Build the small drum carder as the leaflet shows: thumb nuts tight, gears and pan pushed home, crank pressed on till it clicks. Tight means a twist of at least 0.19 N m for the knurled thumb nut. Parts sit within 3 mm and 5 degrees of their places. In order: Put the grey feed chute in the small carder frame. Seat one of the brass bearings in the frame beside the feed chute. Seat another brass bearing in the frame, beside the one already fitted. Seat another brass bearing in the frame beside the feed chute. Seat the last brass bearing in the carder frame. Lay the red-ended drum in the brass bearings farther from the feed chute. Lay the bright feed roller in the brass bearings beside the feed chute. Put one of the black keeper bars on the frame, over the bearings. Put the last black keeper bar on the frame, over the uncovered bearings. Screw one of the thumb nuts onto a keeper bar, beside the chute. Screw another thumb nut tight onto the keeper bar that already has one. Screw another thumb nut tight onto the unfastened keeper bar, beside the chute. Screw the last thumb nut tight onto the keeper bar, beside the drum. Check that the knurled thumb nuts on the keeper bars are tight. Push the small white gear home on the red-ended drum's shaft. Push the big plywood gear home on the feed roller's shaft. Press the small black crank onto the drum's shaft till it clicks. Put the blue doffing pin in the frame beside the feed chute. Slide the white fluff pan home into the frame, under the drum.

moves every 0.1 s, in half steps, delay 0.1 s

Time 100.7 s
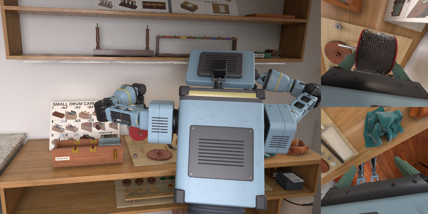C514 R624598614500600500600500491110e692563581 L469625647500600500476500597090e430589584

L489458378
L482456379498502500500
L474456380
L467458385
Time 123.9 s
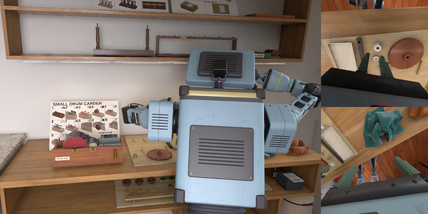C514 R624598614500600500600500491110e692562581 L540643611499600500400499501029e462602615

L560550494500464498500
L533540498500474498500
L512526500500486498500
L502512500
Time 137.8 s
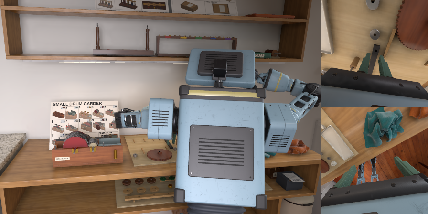C514 R624598614500600500600500491110e692562581 L520657647497599512403500475026e453608607

L500516500
hold
L500500500
L500500500500498500475
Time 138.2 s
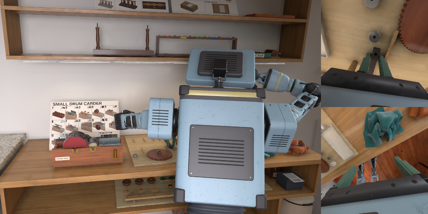C514 R624598614500600500600500491110e692562581 L520660647497599512403500475026e453609606

hold
hold
hold
hold
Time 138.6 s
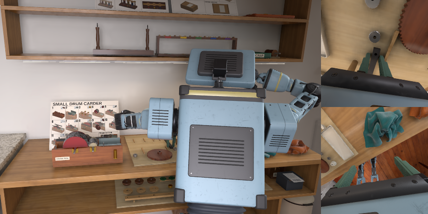C514 R624598614500600500600500491110e692562581 L520660647497599512403500474026e453609606

hold
hold
hold
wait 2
L498476500500506500500
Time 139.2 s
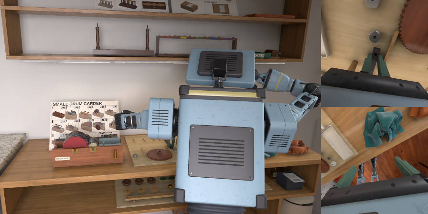C514 R624598614500600500600500491110e692562581 L520660647497599512403500474018e453609606

L490450498500516500500
L465434490500528500500
L439430479500540500500
L414436469500546500500
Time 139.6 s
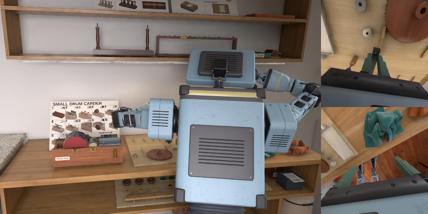C514 R625598614500600500600500491110e692562581 L515650646499599512400500491018e449605605

L401444463500546500500
L396454458500544500500
L394460455500540500500
L393464449500540502500
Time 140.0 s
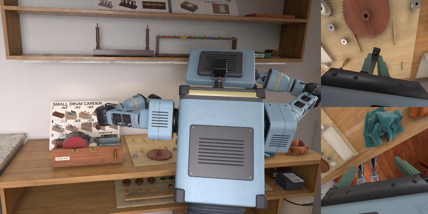C514 R624598614500600500600500491110e692562581 L493638637504599511403501525018e433596587

L396466445500540502500
L396468441500538502500
L397470438500536500500
L399472436500536500500e485468378
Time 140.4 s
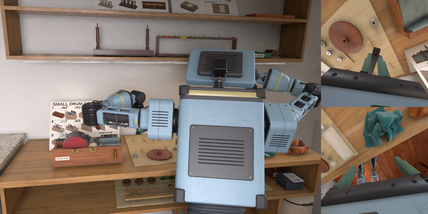C514 R624598614500600500600500491110e692562581 L473632626506599510413500550018e422588562

L400474434500534502500
L400474434500532502500
L399474436500530502500
L395474437500528500500e515490413
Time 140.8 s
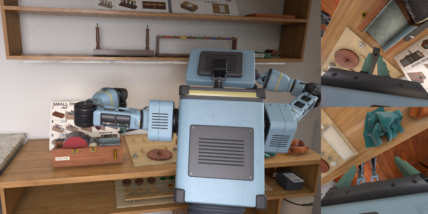C514 R624598614500600500600500491110e692562581 L448625609508599507431500573018e421581536

L395476439500526500500e517496428
L394476443500524502500e516496442
L392476445500522502500e513498458
L390476446500522502500e512496468
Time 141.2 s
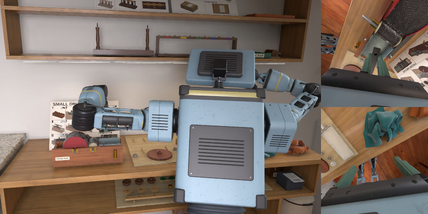C514 R624598614500600500600500491110e692562581 L425620596509599506447500585018e424579519

L389480448500522502500e507498481
L389484450498522502500e506482491
L387488452500522502500e502476502
L387496452500522502500
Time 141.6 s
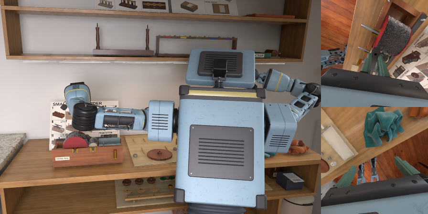C514 R624597614500600501600500491110e692562581 L401616584510599504462500592018e426578514

L390506453500520502500
L401526461500518502500
L420542468498514502500
L450546483498508502500
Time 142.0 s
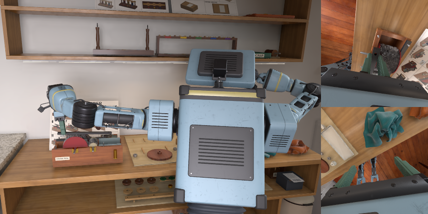C514 R624598614500600501600500491110e692562581 L379619575510599503476500597018e425576517

L479542494500504502500
L494528501
L500514500
hold
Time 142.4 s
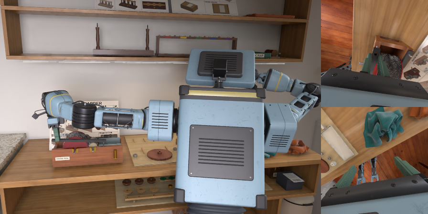C514 R624598614500600500600500491110e692562581 L374627573509600502478500598018e425578519

L502502502500500498500
hold
hold
L500500500
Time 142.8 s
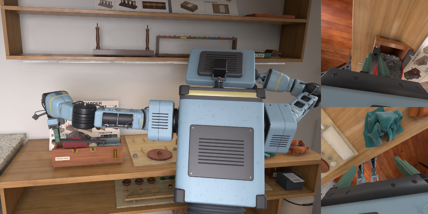C514 R624598614500600500600500491110e692562581 L374627573509600502478500598018e424578519

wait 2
L500500500
L500504502
L499506504
L499508506
L499510504
